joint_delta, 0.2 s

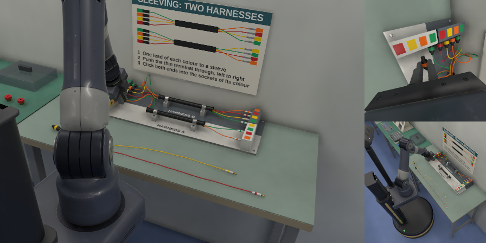R joints -31 37 101 -38 19 146, 510 221 58, 49 6 -87, 86 14 49, 14. Torso joints 456. Base. Camera -380 -430 691, 76 34 -55, 44 -89 6

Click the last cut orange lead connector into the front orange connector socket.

R497525487460492565486 B500500500
